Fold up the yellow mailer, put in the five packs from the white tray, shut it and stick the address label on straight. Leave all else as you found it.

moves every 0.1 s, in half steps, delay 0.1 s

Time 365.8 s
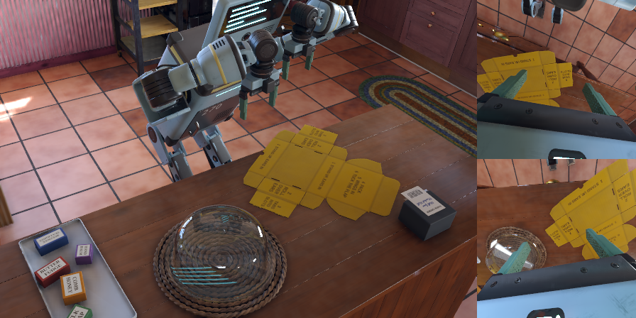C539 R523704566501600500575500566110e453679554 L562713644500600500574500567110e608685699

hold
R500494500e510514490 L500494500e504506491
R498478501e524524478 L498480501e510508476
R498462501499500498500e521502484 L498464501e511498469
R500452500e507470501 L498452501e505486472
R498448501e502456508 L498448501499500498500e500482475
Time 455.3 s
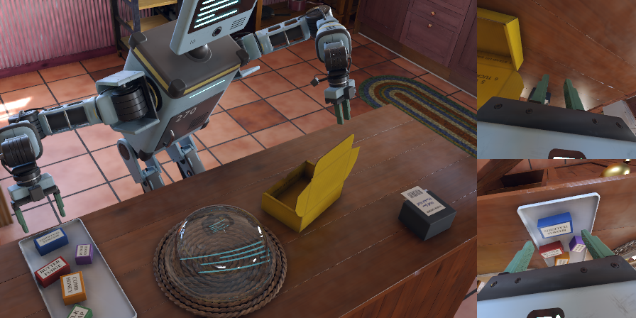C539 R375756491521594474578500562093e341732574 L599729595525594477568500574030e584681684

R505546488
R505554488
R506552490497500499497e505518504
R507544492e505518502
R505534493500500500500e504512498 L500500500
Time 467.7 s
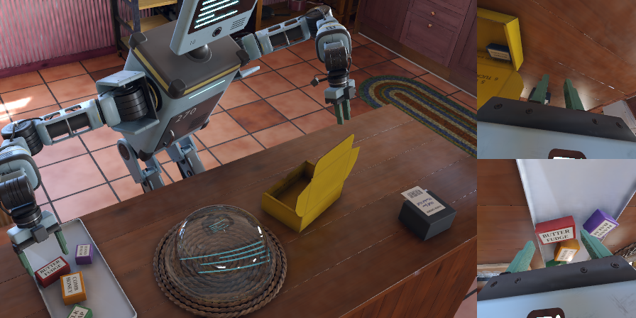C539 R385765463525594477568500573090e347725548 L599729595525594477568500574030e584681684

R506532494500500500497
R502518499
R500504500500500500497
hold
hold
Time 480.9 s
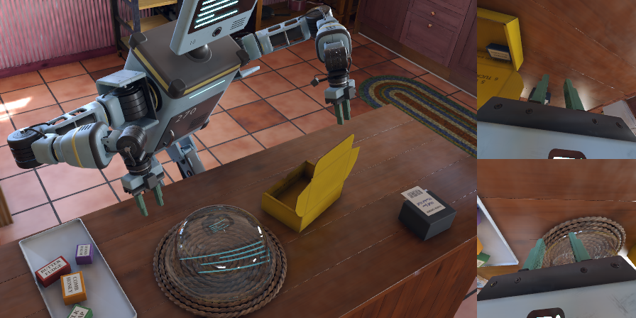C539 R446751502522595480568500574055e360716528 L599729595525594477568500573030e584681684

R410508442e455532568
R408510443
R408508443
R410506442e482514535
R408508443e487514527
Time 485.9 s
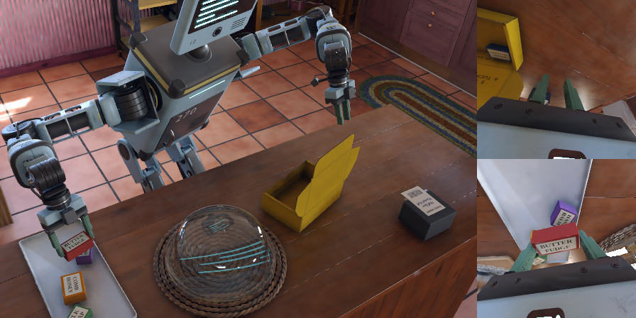C539 R404756474525594476568500573079e348725548 L599729595525594477568500574030e584681684

R589488559e509490479
R588488557e515488469
R589488559e520484462
R589490559e523482458
R588488557502498499500e533478448
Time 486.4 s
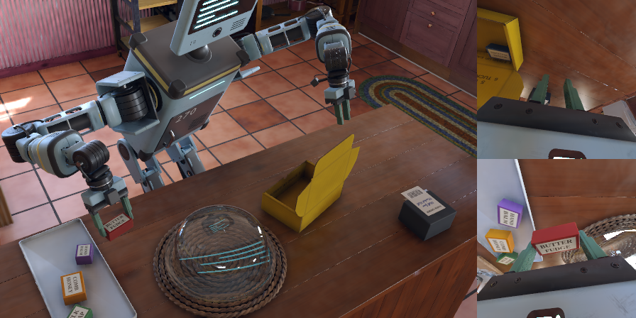C539 R428753490525594476568500573079e351722541 L599729595525594477568500574030e584681684

R588490557504498503500e546468434
R586494558509500509500e566462419
R588488557513500511500
R588486557511498508500
R588488557
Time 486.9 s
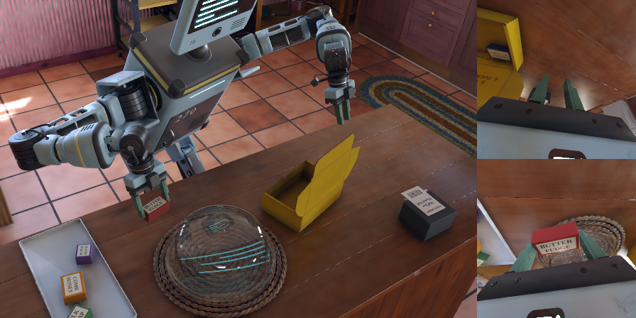C539 R452750505519596482568500573079e367713521 L599729595526594477568500574030e584681684

R589490559
R587490556e601456452
R591492551496500493500
R594492547492500489500
R596496544492498489500
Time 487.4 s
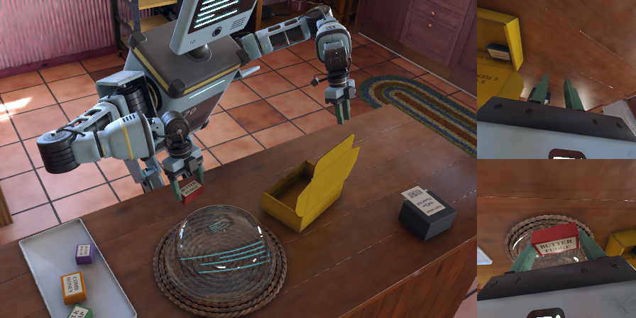C539 R477747520520596482568500574079e393701506 L599729595526594477568500574030e584681684

R600498537494498492500e610470482
R599500536497500495500e617470494
R599500533
R600502526
R603502515
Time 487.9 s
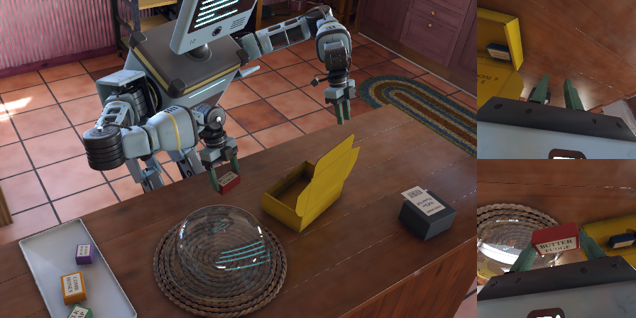C539 R504747531525594477568500574079e425694503 L599729595526594477568500574030e584680684

R604502499
R603504488e581502520
R601506482e577500525
R601508477e573506526
R601506477e575514530
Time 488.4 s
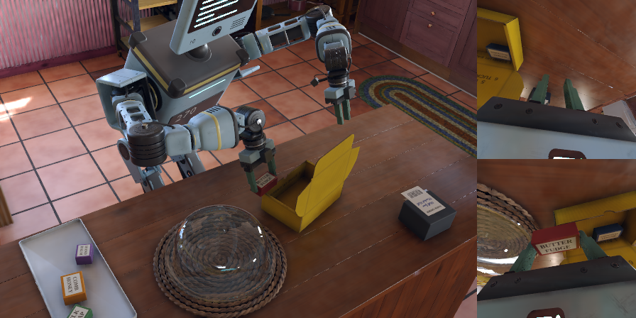C539 R533748531525594477568500574079e451694508 L599729595526594477568500574030e584681684

R603506476e576512536
R603506476e576510543
R594508477
R558504485
R519500492
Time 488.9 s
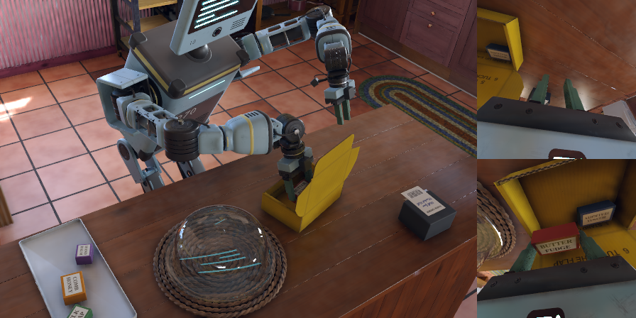C539 R561750525525594477568500574079e472698519 L599729595525594477568500574030e584681684

hold
hold
hold
hold
R500498500
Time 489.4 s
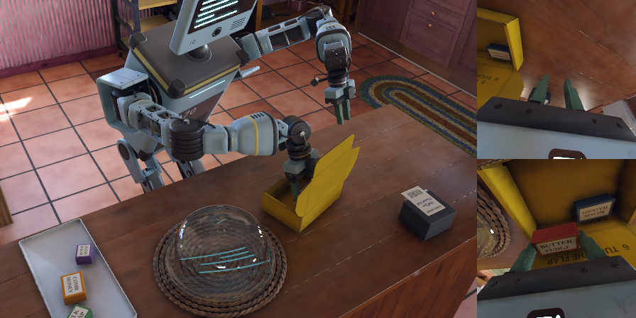C539 R563750524526594477567500574079e473698520 L599729595525594477568500573030e584681684

R502498499
R502498499
hold
hold
R498522501
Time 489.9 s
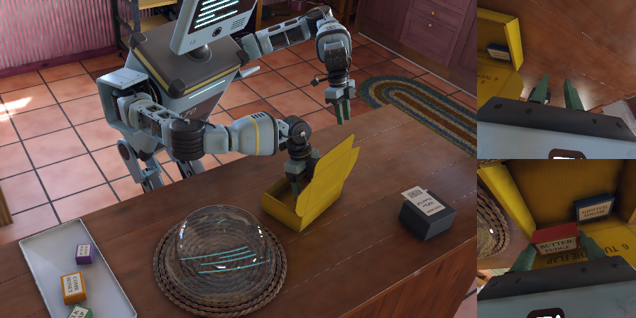C539 R563750524526594477567500574079e474698520 L599729595525594477568500574030e584681684

R498546501
R498558501
R500554500
R499552503e502522499
R499550503e503518501
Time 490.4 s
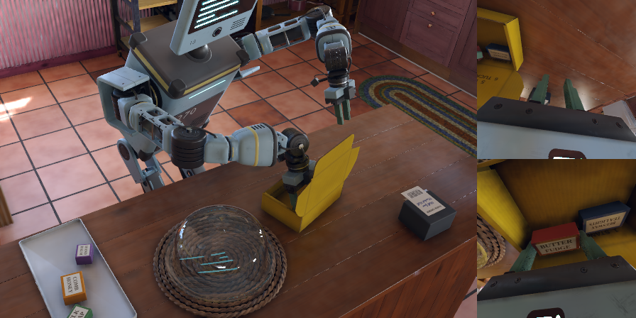C539 R563764524526594476567500574079e474705519 L599729595525594477568500574030e584681684

R500540500
R500530500501500502510
R500514500500500500508
hold
hold
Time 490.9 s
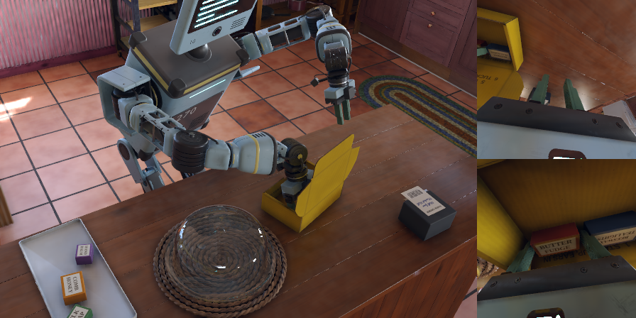C539 R563771524526594476567500574087e475708519 L599729595525594477568500574030e584681684

hold
hold
R498454501
R491410505
R466402514e472442486
R437426522
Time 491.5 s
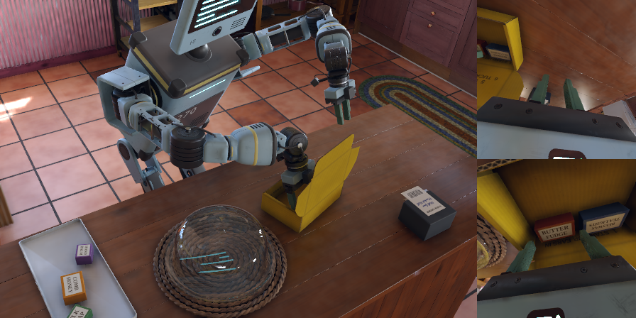C539 R560756526526594476567500574087e471701518 L599729595525594477568500573030e584681684

R416452520
R400478517501500502497
R392490515e418484462
R392492515501500502471e416486466
R391494513501502502500e413490469
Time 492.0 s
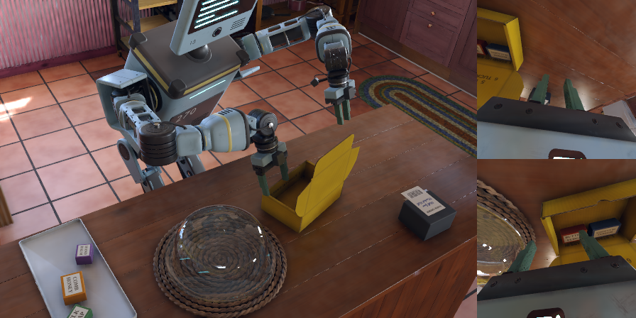C539 R536749530526594477567500574078e455695509 L599729595525594477568500573030e584681684

R392494510501504502500e414490476
R392498501504510503500
R392498492504516503500
R393500483504518503500
R396502472504518503500
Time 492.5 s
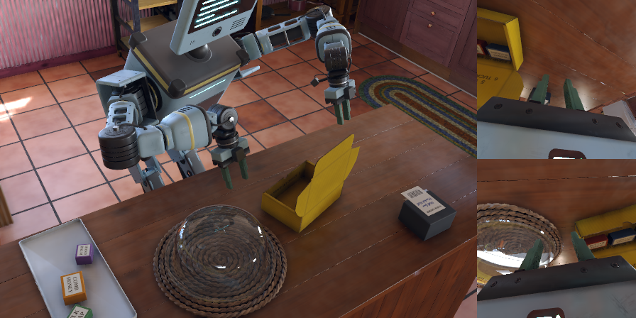C539 R504748530523594476574499567056e426695503 L599729595525594477568500573030e584681684

R396502467505518504500
R397502465505518504500e392516510
R401502460507516510500e398518516
R402506457510516515500e402522521
R404510452508518511500
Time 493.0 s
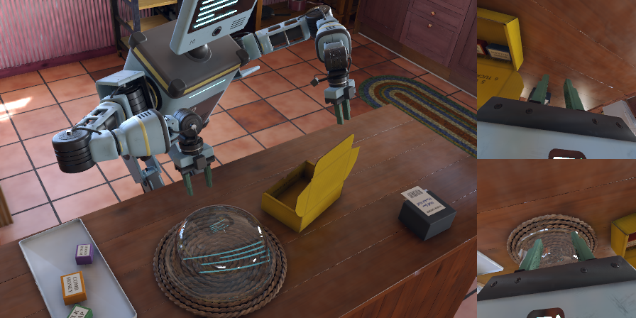C539 R476748520513597479584500554056e396700505 L599729595525594477568500573030e584681684

R406510448505518504500
R406510448502518504500
R406510448502518504500
R406510448498518501500
R405510446496518497500
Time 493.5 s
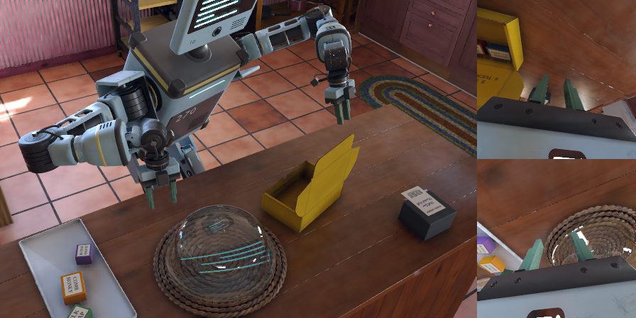C539 R453751507508598481592501540056e375709515 L599729595525594477568500573030e584681684

R406510448495518496500
R408510447496518497500e437538568
R408510447498516501500e453538560
R408508447501516502500e466528550
R406508448501518502500e469520548
